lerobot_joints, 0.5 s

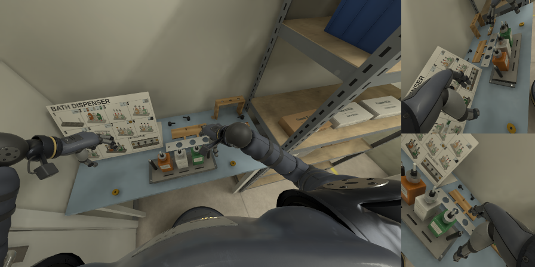R joints 17 35 -37 139 20 -92 38, 401 -120 158, 2 2 -100, 95 30 3, 96, tips 15 -11 123, 21 105 124, 4 106 125, -12 106 122, -28 104 102. L joints 6 48 7 129 71 -88 -13, 411 275 216, 0 0 -100, -71 71 0, 62, tips 15 -8 125, 24 -85 125, 6 -85 125, -10 -40 66, -21 -39 60. Torso joints 818. Base. Camera 120 -17 659, 56 -13 -82, -23 -97 0
{"right_j1.pos": 17.3, "right_j2.pos": 35.0, "right_j3.pos": -37.5, "right_j4.pos": 139.2, "right_j5.pos": 19.9, "right_j6.pos": -92.5, "right_j7.pos": 38.2, "right_grip.pos": 100, "right_thumb_x.pos": 14.6, "right_thumb_y.pos": -11.1, "right_thumb_z.pos": 123.3, "right_index_x.pos": 20.7, "right_index_y.pos": 104.9, "right_index_z.pos": 124.4, "right_middle_x.pos": 3.6, "right_middle_y.pos": 106.0, "right_middle_z.pos": 125.2, "right_ring_x.pos": -12.2, "right_ring_y.pos": 105.6, "right_ring_z.pos": 121.7, "right_little_x.pos": -28.0, "right_little_y.pos": 104.2, "right_little_z.pos": 102.3, "left_j1.pos": 5.5, "left_j2.pos": 48.4, "left_j3.pos": 7.0, "left_j4.pos": 129.2, "left_j5.pos": 70.6, "left_j6.pos": -87.9, "left_j7.pos": -12.5, "left_grip.pos": 64, "left_thumb_x.pos": 15.1, "left_thumb_y.pos": -8.2, "left_thumb_z.pos": 124.5, "left_index_x.pos": 24.2, "left_index_y.pos": -85.2, "left_index_z.pos": 125.4, "left_middle_x.pos": 6.3, "left_middle_y.pos": -84.9, "left_middle_z.pos": 125.2, "left_ring_x.pos": -10.3, "left_ring_y.pos": -40.2, "left_ring_z.pos": 66.4, "left_little_x.pos": -21.4, "left_little_y.pos": -39.1, "left_little_z.pos": 59.8, "t1.pos": 818.0, "forward.pos": 0.0, "left.pos": 0.0, "turn_left.pos": 0.0}

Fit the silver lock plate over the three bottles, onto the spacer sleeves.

{"right_j1.pos": 27.9, "right_j2.pos": 39.7, "right_j3.pos": -37.4, "right_j4.pos": 125.8, "right_j5.pos": 50.6, "right_j6.pos": -76.4, "right_j7.pos": 5.3, "right_grip.pos": 72, "right_thumb_x.pos": 15.5, "right_thumb_y.pos": 3.5, "right_thumb_z.pos": 124.7, "right_index_x.pos": 20.6, "right_index_y.pos": 85.4, "right_index_z.pos": 125.3, "right_middle_x.pos": 3.6, "right_middle_y.pos": 88.6, "right_middle_z.pos": 125.2, "right_ring_x.pos": -12.2, "right_ring_y.pos": 88.2, "right_ring_z.pos": 121.7, "right_little_x.pos": -27.0, "right_little_y.pos": 88.9, "right_little_z.pos": 109.3, "left_j1.pos": 5.4, "left_j2.pos": 48.4, "left_j3.pos": 7.1, "left_j4.pos": 129.2, "left_j5.pos": 70.6, "left_j6.pos": -87.9, "left_j7.pos": -12.6, "left_grip.pos": 64, "left_thumb_x.pos": 15.0, "left_thumb_y.pos": -8.5, "left_thumb_z.pos": 124.5, "left_index_x.pos": 24.2, "left_index_y.pos": -86.0, "left_index_z.pos": 125.4, "left_middle_x.pos": 6.3, "left_middle_y.pos": -84.8, "left_middle_z.pos": 125.2, "left_ring_x.pos": -10.4, "left_ring_y.pos": -40.3, "left_ring_z.pos": 65.8, "left_little_x.pos": -21.1, "left_little_y.pos": -39.1, "left_little_z.pos": 60.0, "t1.pos": 818.0, "forward.pos": 0.0, "left.pos": -0.1, "turn_left.pos": 0.0}
